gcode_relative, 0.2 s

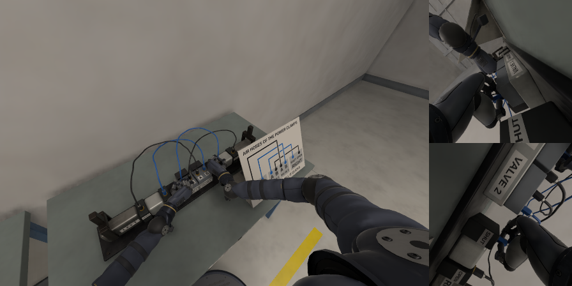R 632 -187 98, 85 -51 -12, 50 86 -5, 2, tips 16 35 105, 18 58 108, 6 45 63, -10 43 56, -22 42 51. L 552 19 99, 100 -1 -6, 1 100 -7, 1, tips 15 -36 104, 18 -59 109, 7 -46 63, -10 -43 56, -22 -42 51. Base. Camera 123 -21 746, 68 -19 -71, -27 -96 0

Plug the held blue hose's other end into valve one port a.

T1 G91 G1 X-0.6 Y0.4 Z-3.3 A0.0 B0.0 C0.0 S0.0
T1 M100 (thumb) -0.2 -1.0 1.3
T1 M100 (index) 0.7 -2.1 -1.8
T2 G91 G1 X-0.4 Y0.3 Z-3.4 A0.0 B0.0 C0.0 S0.0
T2 M100 (thumb) 0.5 1.2 1.6
